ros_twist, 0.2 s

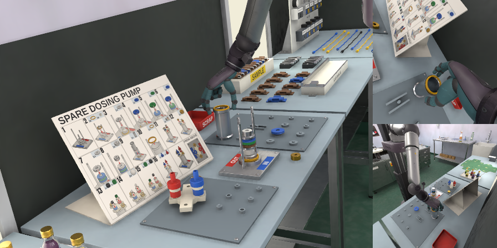R 651 -174 912, 0 0 -100, 82 57 0, 68, tips 15 5 124, 24 89 126, 6 88 125, -10 40 66, -21 39 59. Base. Camera -12 1119 1369, 50 -80 -32, -86 -49 -13

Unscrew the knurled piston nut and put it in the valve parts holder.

twist: {linear: {x: -0.021, y: 0.012, z: 0.128}, angular: {x: 0.00, y: 0.00, z: 0.00}}
gripper: {position: 0.069}
thumb: {thumb_x: 0.000, thumb_y: 0.000, thumb_z: 0.000}
index: {index_x: 0.000, index_y: 0.000, index_z: 0.000}
middle: {middle_x: 0.000, middle_y: 0.000, middle_z: 0.000}
ring: {ring_x: 0.000, ring_y: 0.000, ring_z: 0.000}
little: {little_x: 0.000, little_y: 0.000, little_z: 0.000}
cmd_vel: {linear: {x: 0.000, y: 0.000}, angular: {z: 0.00}}
